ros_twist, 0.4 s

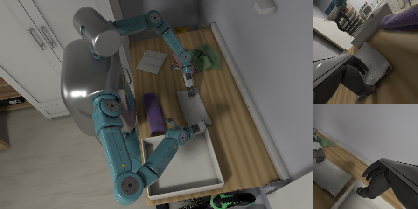R 436 -272 947, 12 33 -94, 98 12 16, 34, tips 15 22 124, 21 72 125, 4 72 125. L 492 54 800, 6 -13 -99, -2 99 -13, 47, tips 15 -15 125, 21 -78 125, 4 -78 125. Base. Camera 252 -715 1915, 2 55 -84, 98 -19 -11

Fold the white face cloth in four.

right_twist: {linear: {x: 0.000, y: 0.000, z: 0.000}, angular: {x: 0.00, y: 0.00, z: 0.00}}
right_gripper: {position: 0.035}
right_thumb: {thumb_x: 0.000, thumb_y: 0.000, thumb_z: 0.000}
right_index: {index_x: 0.000, index_y: 0.000, index_z: 0.000}
right_middle: {middle_x: 0.000, middle_y: 0.000, middle_z: 0.000}
left_twist: {linear: {x: 0.000, y: -0.007, z: 0.003}, angular: {x: -0.04, y: 0.00, z: 0.00}}
left_gripper: {position: 0.014}
left_thumb: {thumb_x: 0.004, thumb_y: -0.052, thumb_z: -0.011}
left_index: {index_x: -0.003, index_y: 0.038, index_z: -0.005}
left_middle: {middle_x: 0.000, middle_y: 0.022, middle_z: -0.003}
cmd_vel: {linear: {x: 0.000, y: 0.000}, angular: {z: 0.000}}
